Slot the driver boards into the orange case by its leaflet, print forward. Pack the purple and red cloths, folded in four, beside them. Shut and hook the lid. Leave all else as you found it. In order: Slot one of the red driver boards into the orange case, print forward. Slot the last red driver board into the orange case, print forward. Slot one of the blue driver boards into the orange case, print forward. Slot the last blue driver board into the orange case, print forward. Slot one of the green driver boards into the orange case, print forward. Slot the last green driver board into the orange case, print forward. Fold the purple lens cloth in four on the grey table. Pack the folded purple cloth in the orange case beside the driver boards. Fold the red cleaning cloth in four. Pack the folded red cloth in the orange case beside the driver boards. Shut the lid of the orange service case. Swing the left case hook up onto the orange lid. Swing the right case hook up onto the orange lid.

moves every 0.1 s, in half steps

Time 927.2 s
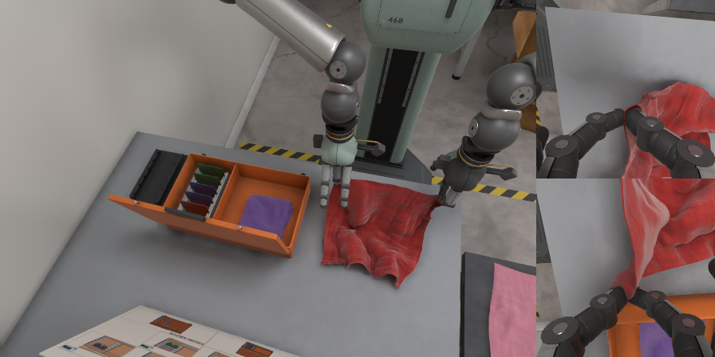C556 R527689375505600495475496403000t500493646i523577645m500508648r477589640e474591428 L585689356494600502472500404000t500508645i523422645m500493647r477422645e655588375

hold
hold
hold
hold
R499500498 L500500498
R497500493502500499500 L497500493
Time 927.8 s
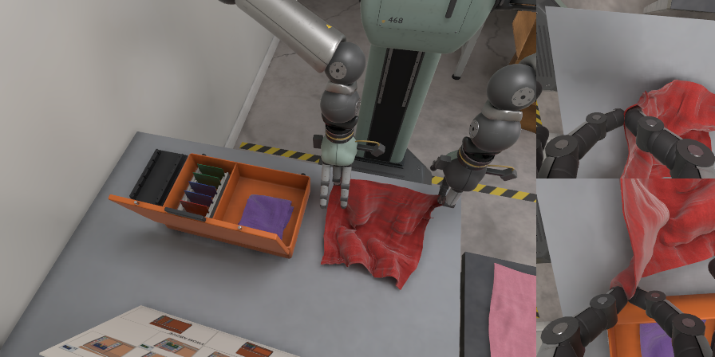C556 R527689374506600495475496403000t500493646i523577645m500508648r477589640e474592428 L585690356493600502472500404000t500508645i523422645m500493647r477422645e655588375

R496502489 L494502488502500499500
R492502480502500499500e513500489 L492502482504500499500
R488504471504500499500 L490504473507500497500
R485504466504500499500 L488506464507500497500
R484506461504500499500 L484506461507500497500
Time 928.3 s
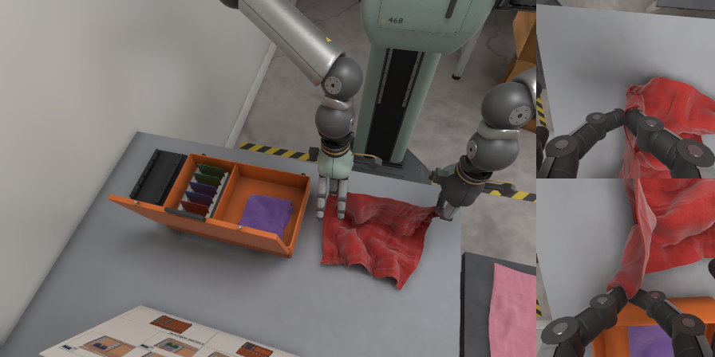C556 R524690367507600499475501403000t500493646i523577645m500508648r477589640e477592425 L582691348495600507472506404000t500508645i523422645m500493647r477422645e649590374

R483506459504500499500 L483506459504500499500
R485508459 L482506461504500499500
R485508459502500500500 L482508461
R486512462e523528471 L482512461
R486516462e521532472 L484516461
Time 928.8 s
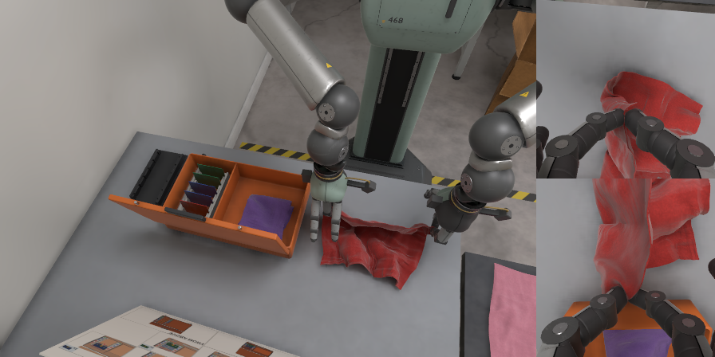C556 R520693355508600502475504403000t500493646i523577645m500508648r477589640e483597419 L577694337496599510472509404000t500508645i523422645m500493647r477422645e638594372

R486518464 L486518464
R486520464 L485520466
R487522466 L485522466498500501500e463538493
R487524466498500501500 L487524468e464542494
R486528470 L488528471496500501500
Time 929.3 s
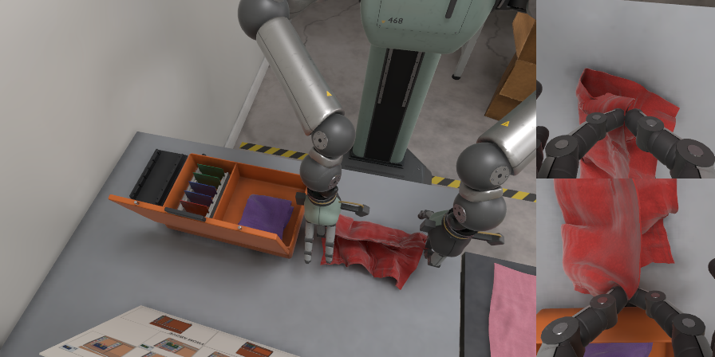C556 R517700345508600501475503403000t500493646i523577645m500508648r477589640e489603413 L573700327495599510472508404000t500508645i523422645m500493647r477422645e629601371

R488528471498500501500 L486530470
R486530472e523542479 L488530473496500501500
R488532473496500501500 L487530474493500503500e470548497
R489536477495500503500 L489534475493500503500e474548498
R491534477495500503500 L491536477493500503500
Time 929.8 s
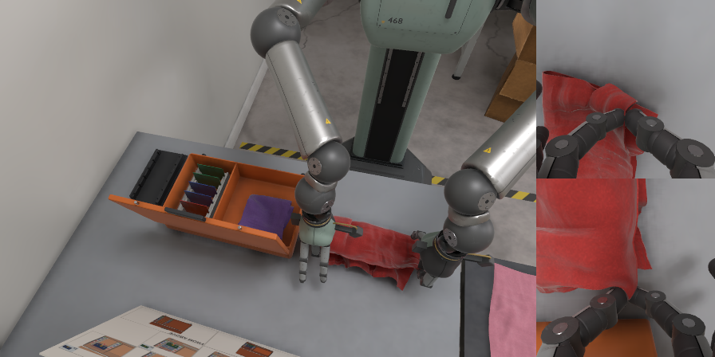C556 R514709337507600499475500403000t500493646i523577645m500508648r477589640e494612409 L570710319494600505472503404000t500508645i523422645m500493647r477422645e622611370

R490532479496500501500 L490532479493500503500
R492532482496500501500 L492532482493500503500
R495528486496500501500 L493528486
R496520491496500501500 L496522493496500501500
R499512496496500501500 L499512496e487528501
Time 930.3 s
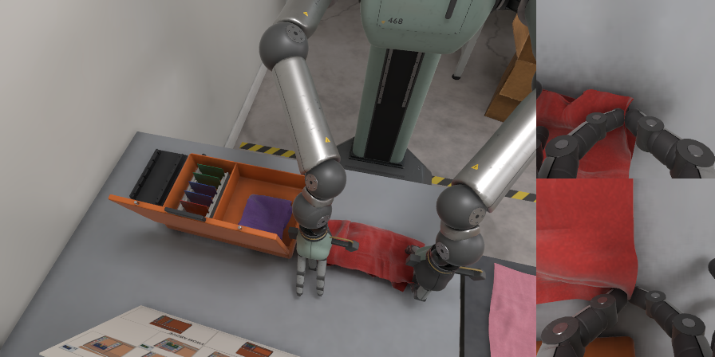C556 R512717332506600495475497403000t500493646i523577645m500508648r477589640e498618406 L568717314493600501472499404000t500508645i523422645m500493647r477422645e618618370

R500508498 L500508500
hold
L501500502
hold
L501498504
hold
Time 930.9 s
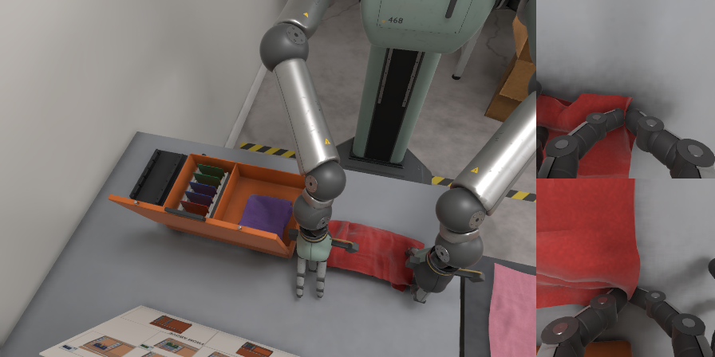C556 R512718332506600495475496403000t500493646i523577645m500508648r477589640e498619406 L568718313493600500472498404000t500508645i523422645m500493647r477422645e617620370

hold
hold
L503498507
hold
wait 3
Rt500511494i500503499m500482491r500501499 L501498502t500492496i500497499m500514493r500497499
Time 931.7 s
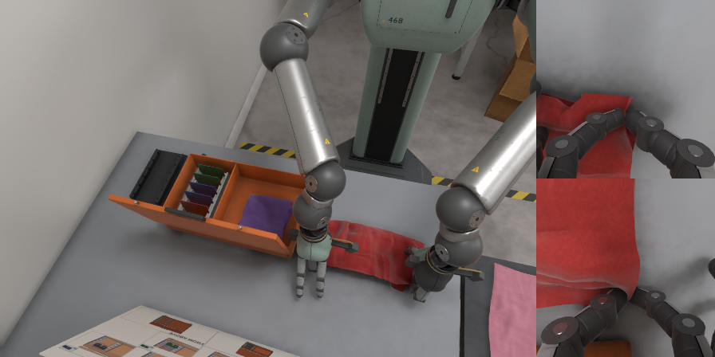C556 R512718332506600495475496403000t500493646i523577645m500508648r477589640e498619406 L568718314493600500472498404000t500508645i523422645m500493647r477422645e618620370

Rt500502497i500512494m500493495r500504497 Lt500500498i500488494m500504497r500487493
Rt500492498i500521487m500505498r500512491 Lt500508499i500482489m500493499r500484491
Rt500489499m500509499r500513490 Lt500510500i500485491m500490500r500482489
Rt500488500i500513491m500510500 Lt500510501i500487491m500489501r500485489
Rt500492500i500508494m500506500r500507494 Lt500506501i500491493m500494501
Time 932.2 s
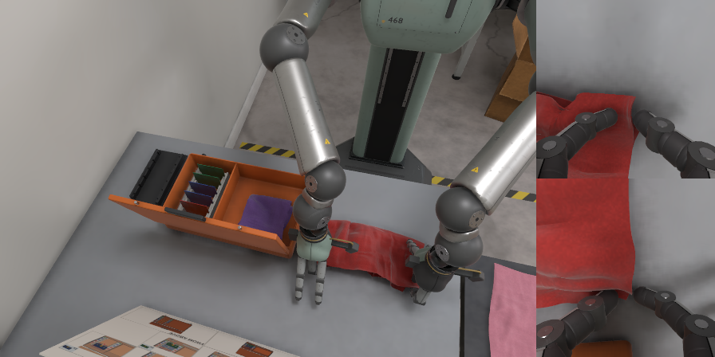C556 R512718332506600495475496403015t500483645i523600632m500516647r477600632e498619406 L568718314493600500472498404016t500517645i523401633m500484647r477400632e617620370

Rt500497500m500502500 Lt500502500
Lr500496496
Li500497497r500496496
Lr500497497
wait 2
R499494498498500501500 L500492498498500501500r500497498
R497488493495500503500 L499488494493500503500
R497482493491500502500 L500482492491500502500r500496497
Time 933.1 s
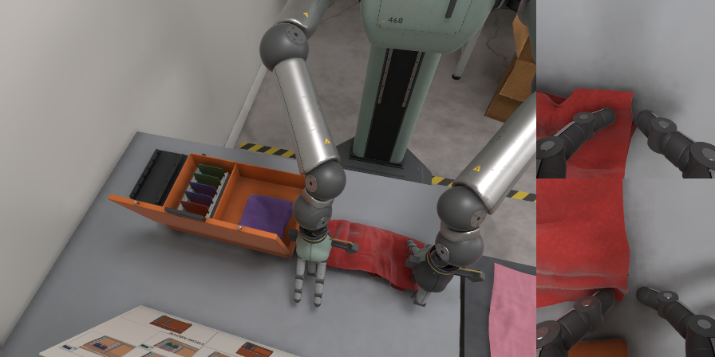C556 R511717330505600493475495403018t500481645i523603629m500517646r477603629e498619406 L567717313492600498472496404018t500518645i523400631m500483647r477399631e619619370

R497476493489500504500 L501478494489500504500r500498498
R499470494489502504500 L499470496487500503500
R501466494491500502500 L499466494489500504500
R501468496494500501500 L499468496491500502500r500498498
R501474496494500501500 L500472498493500503500r500497497
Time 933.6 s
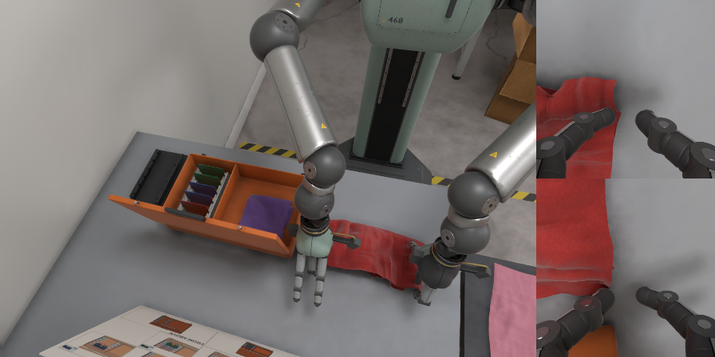C556 R511710328503599485475486404018t500481645i523603629m500517646r477603629e493614409 L567710310489599489472486405018t500518645i523400631m500483647r477400631e625613369

R502484500 L502484500
hold
hold
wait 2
Rt500501500m500499500 Lt500502500m500498500
R501496504500498502500t500503499m500495499r500499501 L503496505t500506500m500495500
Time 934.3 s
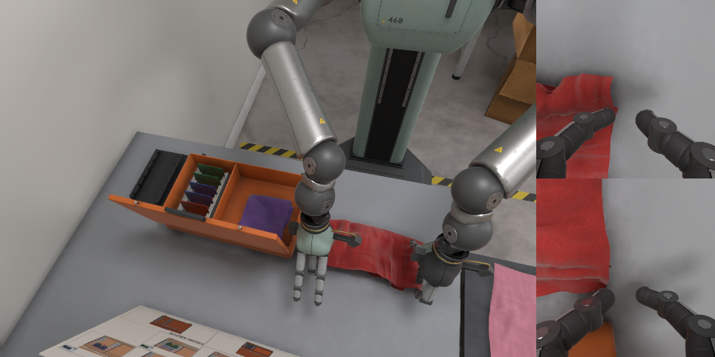C556 R511708328503599483476484404018t500481645i523603629m500517646r477603629e492613409 L567708310489599487472485405018t500518645i523400631m500483647r477400631e627612369

R503494505501494502500t500501500m500499500r500499500 L507496504500498502500t500508500m500493500
R505492505501490502500 L509494504501498502500m500494500
R506492508501486502500r500501499 L512492503503498503500
R508490510501482502500r500502498 L514490503503498505500
R508488510501480502500 L515490506503498505500
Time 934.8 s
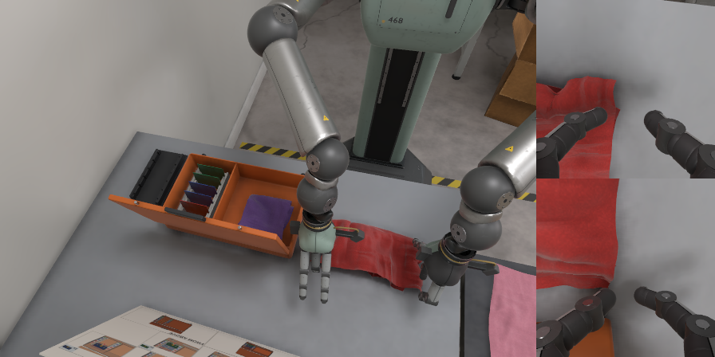C556 R512706329502599485486485402015t500482645i523603629m500515646r477599632e493611409 L569707310486598489474485405033t500526645i523400631m500476647r477400631e631611368

R510486511503478505500r500504496 L519490506503498505500
R512484511503474505500r500503497e520482494 L521488507504498507500
R516484512503470505500r500503498 L523488507506498508500
R515482514503466505500 L525486506506496508500
R515482516505464505500r500504496 L527486506506496510500
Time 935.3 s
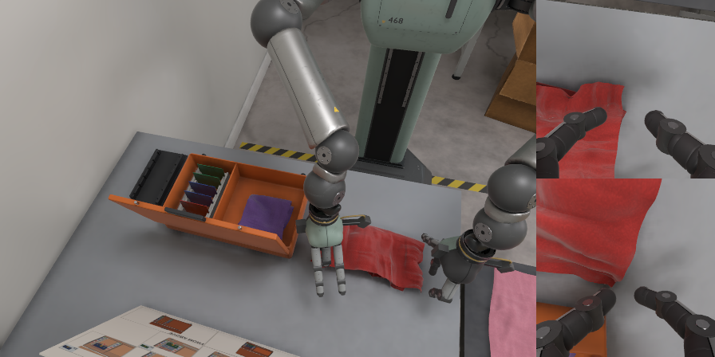C556 R515703331502599488513488402015t500482645i523603629m500515646r477600631e495605410 L575704311481598493477488403033t500526645i523400631m500476647r477400631e640610368

R515484514504464507500r500502498e515496495 L527486508506496510500
R519486515504462507500e518496494 L528486511506496510500
R519488515504462507500e520492494 L526486510506496510500
R519488515504464507500 L527488508506496510500
R519492515505464505500 L525488508506496508500
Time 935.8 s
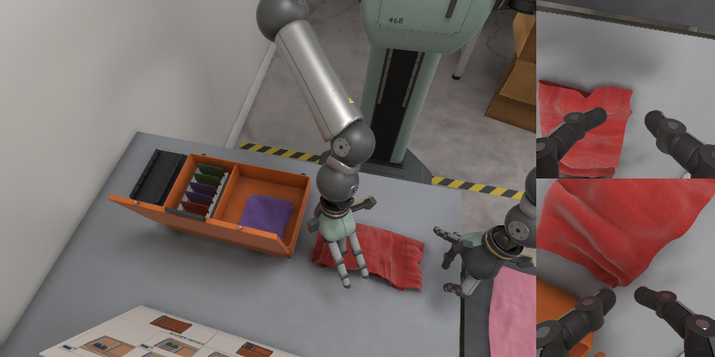C556 R520699335499600492546493412015t500482645i523603629m500515646r477602629e499602409 L582701313472596497482492402033t500526645i523400631m500476647r477400631e652610368

R519494515503462505500 L524488510506496508500
R517496514503462505500e509504496 L524490510506496510500
R519496515503462503500 L524492510506496510500
R522498513502464500500 L524494512506496510500
R520500513502464500500 L522494511506496510500
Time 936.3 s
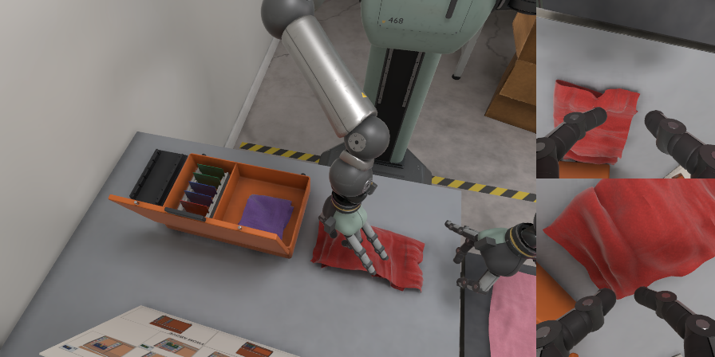C556 R525698338499600494575497433015t500482645i523603629m500515646r477602629e500600409 L588699316464593501486496401033t500526645i523400631m500476647r477400631e663611370

R522500513502462500500 L524494512508496508500
R524498514502462500500 L524496510506496508500
R524498514502462500500 L524498512504496509500
R524500514502462500500e512504494 L522498513502496511500
R524500512502462500500e512508493 L522498511502494511500
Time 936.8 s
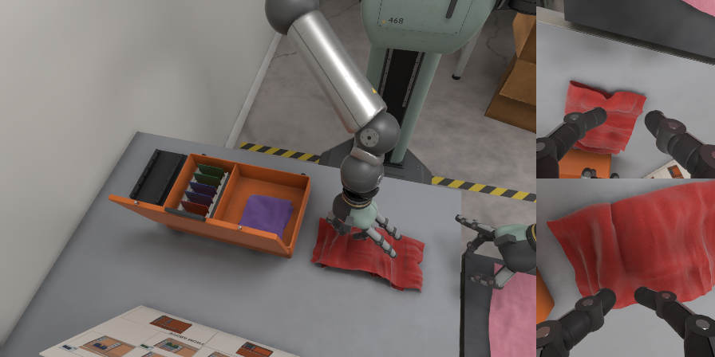C556 R532699341500600496593499464015t500482645i523603629m500515646r477602629e503598409 L594699318456590504490499400033t500526645i523400631m500476647r477400631e673614373

R522500511502466500500 L522500511502494509500
R514500509502478500500 L514498509
L503498505500498502500
hold
hold
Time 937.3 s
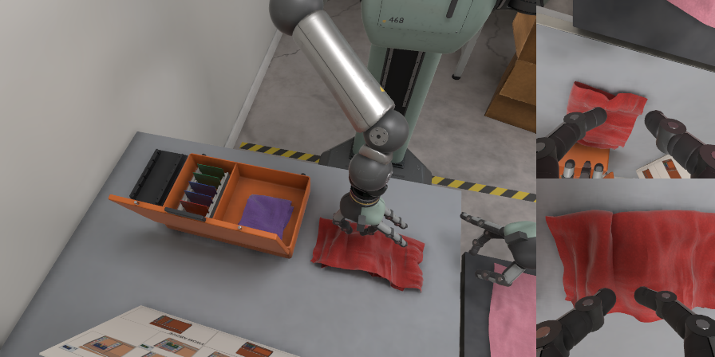C556 R535699343500600497598499480015t500482645i523603629m500515646r477602629e504598408 L597699319452588503494500400033t500526645i523400631m500476647r477400631e679615375

hold
hold
L500496502
hold
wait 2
R511498507500484500500 L509498506499498504500
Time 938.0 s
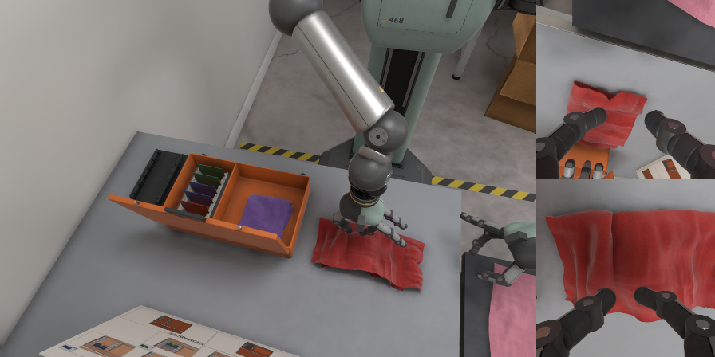C556 R535699342500600497598499480015t500482645i523603629m500515646r477602629e504598408 L597699319452588503494500400033t500526645i523400631m500476647r477400631e679615375

R522500509502468500500 L520498511500494508500
R528500511501460502500 L527500515500492510500
R529498509501462502500 L527500515500494510500
R527500508502462500500 L523498516500494508500
R527502508502462500500e518512492 L520496513500494508500
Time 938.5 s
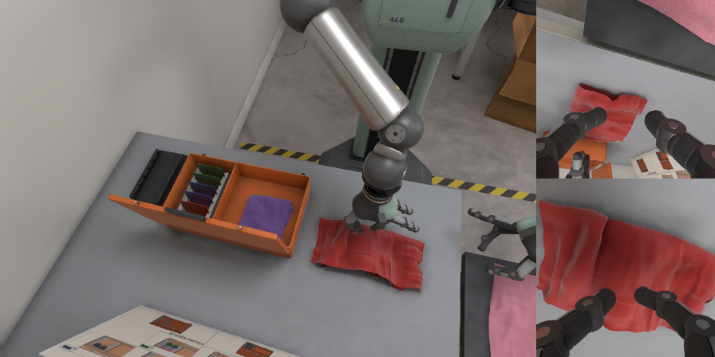C556 R542699344500600499599500513015t500482645i523603629m500515646r477602629e509596407 L604699322445583500500499400033t500526645i523400631m500476647r477400631e689618380

R527502508502462500500 L519498515500494510500
R529502507502462500500 L519498515500494510500
R532500505500462500500 L519498517500492510500
R534502506500462498500 L517498516500492510500
R534506506500462498500 L515500516500494510500
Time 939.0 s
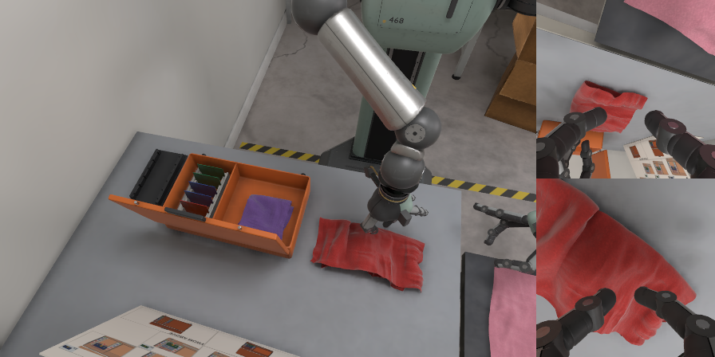C556 R550700346500600501588500548015t500482645i523603629m500515646r477602629e515597406 L609699326437578495506499400033t500526645i523400631m500476647r477400631e699622387

R534506504500462500500 L509500516500494510500
R536508502500462500500e531516491 L506500518500494508500
R536508502500464498500e531520489 L506498518500494508500
R539510501502464499500e531524491 L504500517500494510500
R539510501500464500500e535524490 L500502518498492510500
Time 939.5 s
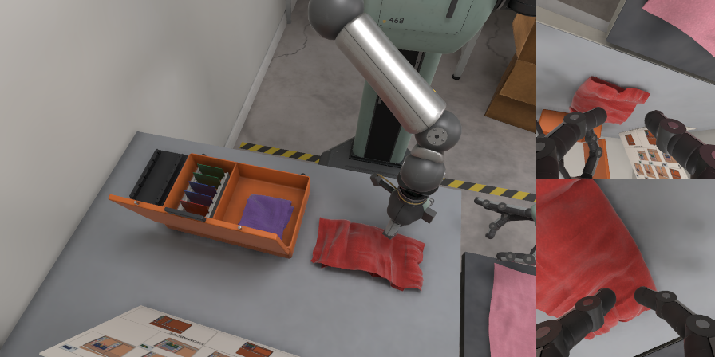C556 R560703346501600502566498575015t500482645i523603629m500515646r477602629e523599404 L611699330431572492512500401033t500526645i523400631m500476647r477400631e706625394

R539510501500464500500e533526491 L500504516498492508500
R535508500500466500500e535526492 L498504516500494508500
R531510499500470498500e533530491 L496504516498496508500
R527508500500476498500e526526494 L497504514499496506500
R524506502500480500500 L497502512499496506500
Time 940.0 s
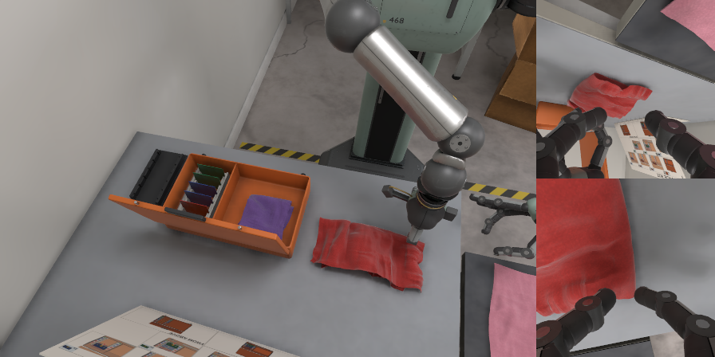C556 R570706345501600503541497591015t500482645i523603629m500515646r477602629e530606402 L611701333427567487518500402033t500526645i523400631m500476647r477400631e710627399

R520504501500482500500 L495500511499496506500
R516504502500486500500 L498502510
R512502501500490500500 L498500508500498502500
R508502502500492500500e513518497 L497500505
Re505518497 L497500503500500502500
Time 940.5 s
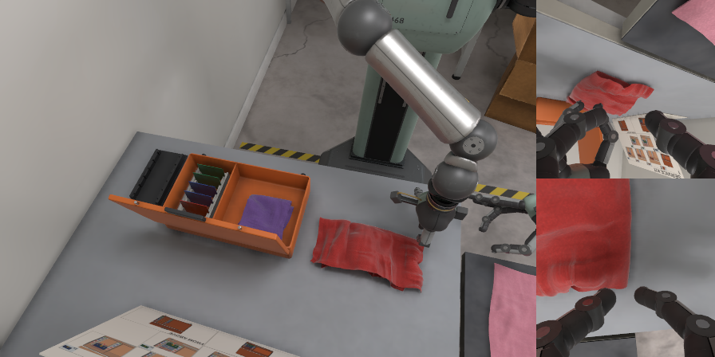C556 R575707345501600504529496596015t500482645i523603629m500515646r477602629e535608402 L610701335425565485520500402033t500526645i523400631m500476647r477400631e711628400

R500500502500498500500 L497498503
hold
hold
L500498502
hold
hold
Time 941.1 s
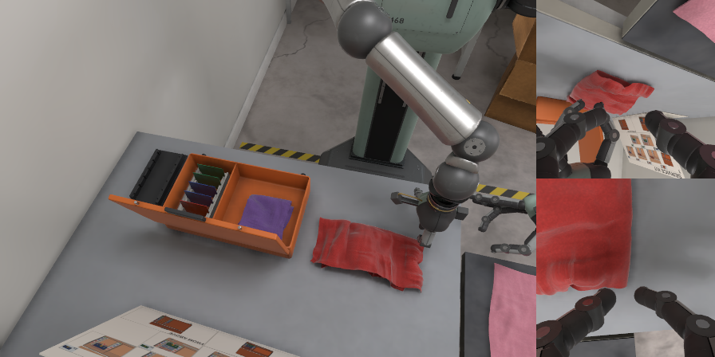C556 R575707344500600504528496596015t500482645i523603629m500515646r477602629e535609402 L610701335425564485520500402033t500526645i523400631m500476647r477400631e711628400

R497498503
L498498501
R497498503
R497498503
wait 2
R503510505501500504500
R508522508502498511500
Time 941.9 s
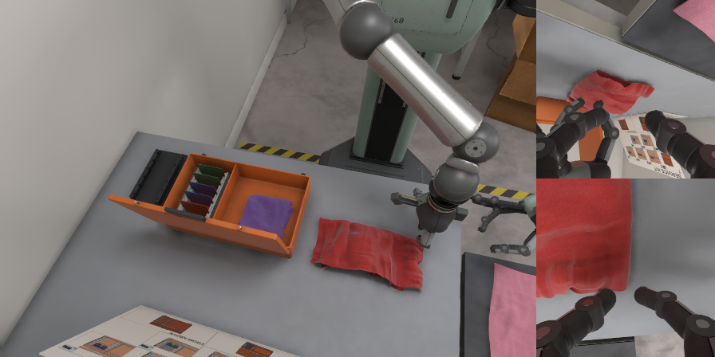C556 R575709345498600504528496596015t500482645i523603629m500515646r477602629e536609402 L610701335425564485520500402033t500526645i523400631m500476647r477400631e711628400

R520524503499496512500e558556499
R516522504499498512500e553592500
R501518515504500509500e539576499
R490508516e518534502
Re508512502
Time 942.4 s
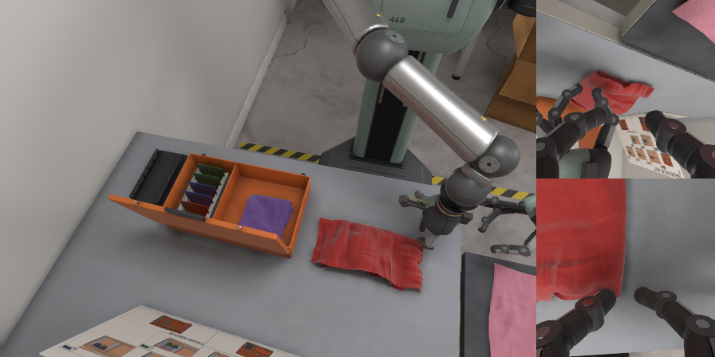C556 R577713346491599506527497596015t500482645i523603629m500515646r477602629e545624402 L610701334425564485520500402033t500526645i523400631m500476647r477400631e711628400

hold
L499500504
hold
R499500504500500498500
R499506504498498489500e467496492
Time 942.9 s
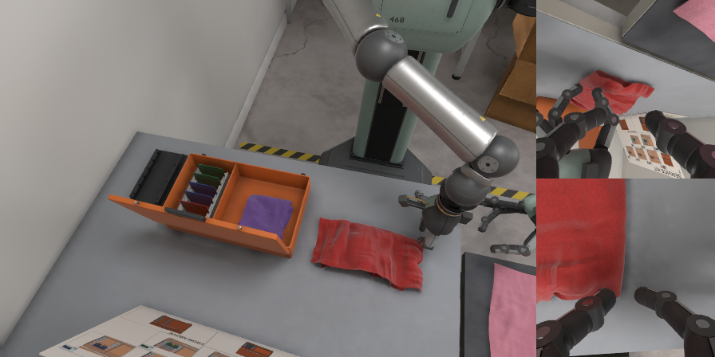C556 R578714346492600506527497596015t500482645i523603629m500515646r477602629e545624402 L610701335425564485520500402033t500526645i523400631m500476647r477400631e711628400

R501512504495498476500 Le497496495
R501518506494498472500
R501522506493500476500
R501526506495500485500
R501520502
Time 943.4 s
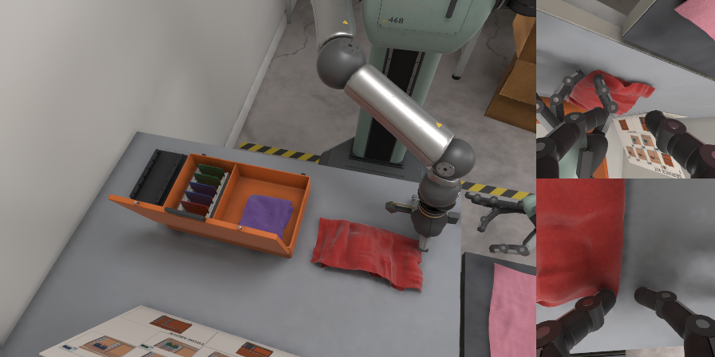C556 R578720346511599501525496597015t500482645i523603629m500515646r477602629e526626400 L609701335425564485520500402033t500526645i523400631m500476647r477400631e711627400

R501510502
hold
hold
R498504500t500499501
R497504495
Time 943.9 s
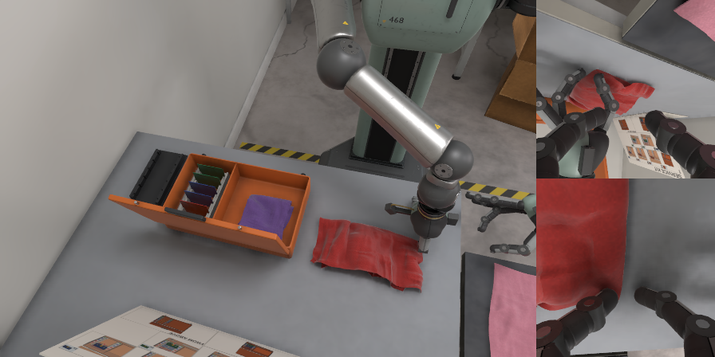C556 R578720345511599501525496597013t500485644i523603629m500515646r477602629e526626400 L609701335425564485520500402033t500526645i523400631m500476647r477400631e711627400

R497504493
R496504491t500496502
R494504490t500494502
R494504490t500493503
R494502490t500491503
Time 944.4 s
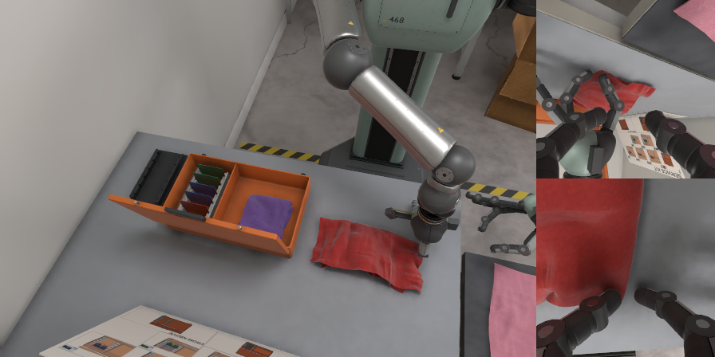C556 R578720343511599501525496597010t500487643i523603629m500515646r477602629e529627400 L610701335425564485520500402033t500526645i523400631m500476647r477400631e711627400

R494502492t500490503
R495504495t500490503
R496504499t500490503
Rt500489503
Rt500489504
Rt500489504
Rt500489504
Rt500498502m500498500
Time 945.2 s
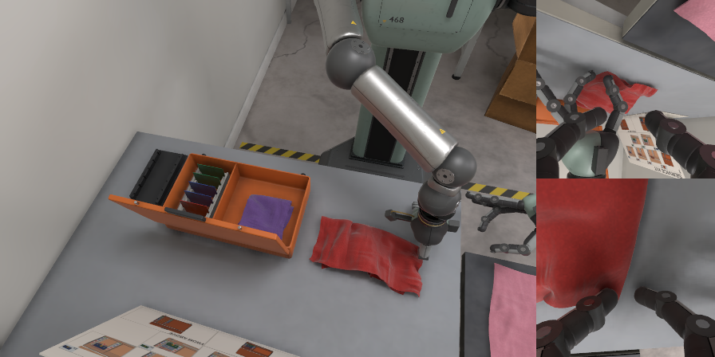C556 R577720342511599501525496597014t500484644i523603629m500515646r477602629e530627400 L610701335425564485520500402033t500526645i523400631m500476647r477400631e711627400

Rt500502500m500495499
Rt500499500m500500501
Rt500501500m500498499
R496504507t500505498i500498502m500491496r500497503
Rt500499501i500500499m500498500r500501500
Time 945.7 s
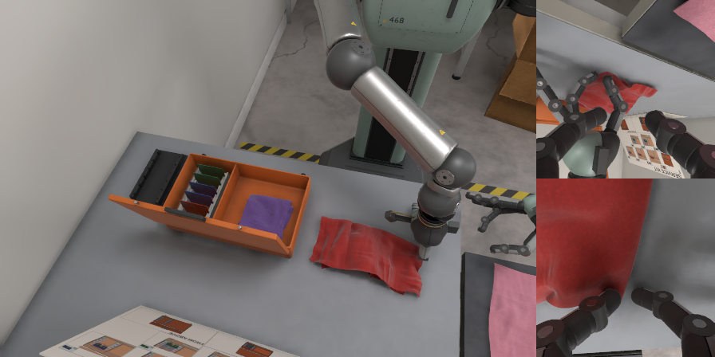C556 R577720341511599501525497597006t500487643i523602630m500511645r477602630e530627400 L610701335425564485520500402033t500526645i523400631m500476647r477400631e711627400

R498504508m500500501
Rt500505499i500499501m500492497r500499501
Rt500499502i500503498m500501501r500501499
Rt500500501m500498500r500501499
Rt500506498i500501499m500490496r500499501
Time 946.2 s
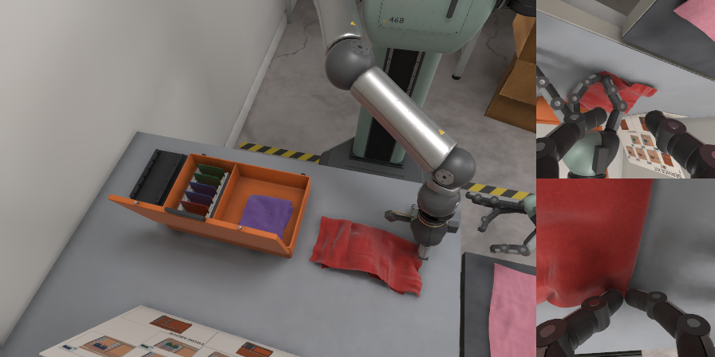C556 R577720341511599501525497597002t500488644i523600631m500508645r477601630e530627400 L610701335425564485520500402033t500526645i523400631m500476647r477400631e711627400

Rt500499501i500502498m500503501r500501499
Rt500502500m500498500r500501499
Rt500497502i500503497m500505503r500502498
R498504508t500501502m500499502
Rt500502501m500498501
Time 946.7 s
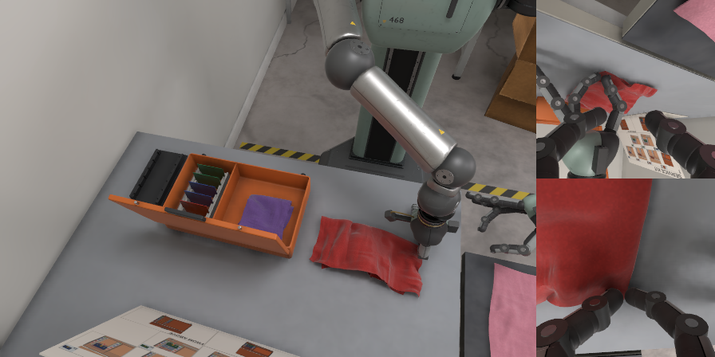C556 R577720341511599501525497597001t500489644i523599632m500507646r477600631e530627400 L610701335425564485520500402033t500526645i523400631m500476647r477400631e711627400

Rt500503501m500495500
Rt500499501m500495500
Rt500501500m500497499
Rt500509496i500502499m500485492r500500499
Rt500517492i500499501m500475485r500497502
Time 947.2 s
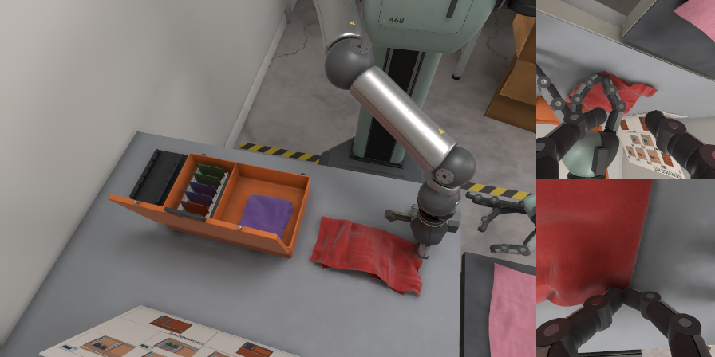C556 R577720341511599500525497597000t500490644i523600632m500503646r477599633e530627400 L610701335425564485520500402033t500526645i523400631m500476647r477400631e711627400

Rt500521489i500495504m500470480r500495504
Ri500494505r500495504
R500504510i500493505m500472481r500496503
Ri500494504r500497502
Ri500495503
Ri500494504
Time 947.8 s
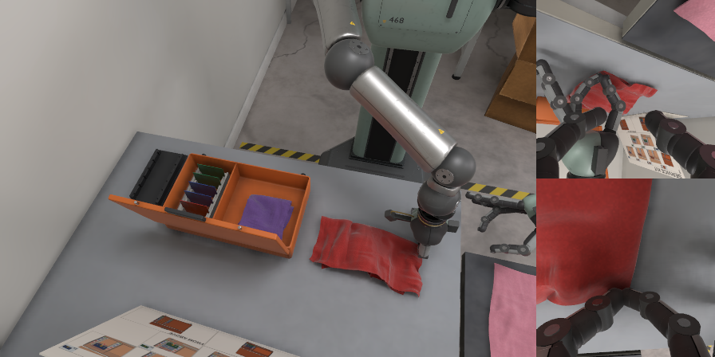C556 R577720341511599500525497597000t500491644i523590639m500502646r477590640e530627400 L610701335425564485520500402033t500526645i523400631m500476647r477400631e711627400

Ri500493504r500498501
Rr500497502
Rr500497502
Ri500497502r500497502
R499498506i500496502r500499500
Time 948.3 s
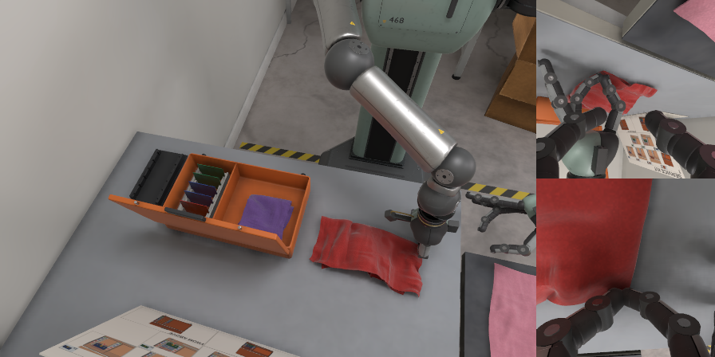C556 R577720341511599500525497597000t500491644i523583643m500502646r477586642e530627400 L610701335425564485520500402033t500526645i523400631m500476647r477400631e711627400

R497488503i500497501
R498480501i500499500r500499500
R496476499i500499500r500496502
R496478499i500498501r500495502
R498478500r500495502
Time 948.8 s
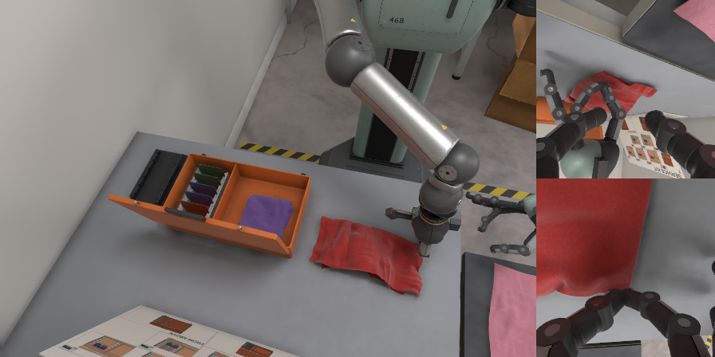C556 R577716341511599501525496597000t500491644i523580644m500502646r477582643e530624400 L610701335425564485520500402033t500526645i523400631m500476647r477400631e711627400

R498484500i500498501r500496502
R498492501t500515493i500495502m500478486r500493503
Rt500508496i500493503m500487493r500493503
Rt500501499i500493503m500497498r500493503
Rt500500499i500500499m500499499r500499500
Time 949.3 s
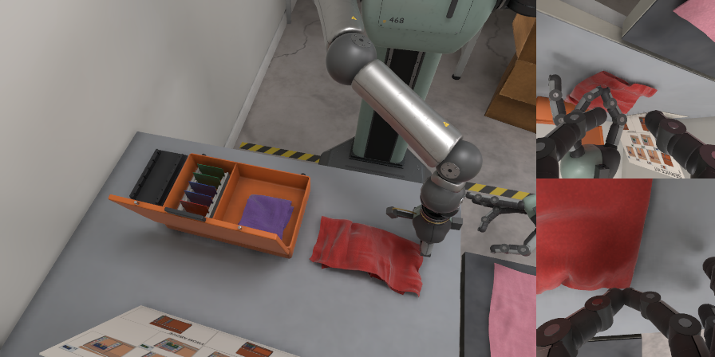C556 R577714340511599501525496597000t500490644i523573647m500503646r477574647e530623400 L610701335425564485520500402033t500526645i523400631m500476647r477400631e711627400

R499500506500496500500t500499499i500507497m500501499r500506497
R501500506500492500500t500499500i500520490m500504500r500517491
R501504506500492500500t500495501i500521489m500510501r500524487
R501508506498492500500t500491501i500520487m500513501r500518489
R499516506498492500500t500490501m500512501r500513491
